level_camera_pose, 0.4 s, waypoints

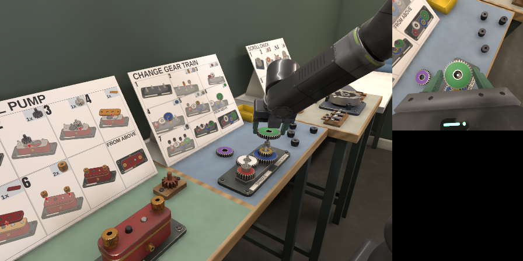R 218 348 753, 7 84 54, 99 0 -13, 71. Camera 442, 0 42 91, 100 1 0
R554587438507584554599500487071

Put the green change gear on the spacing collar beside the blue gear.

R554590438507584554599500487061
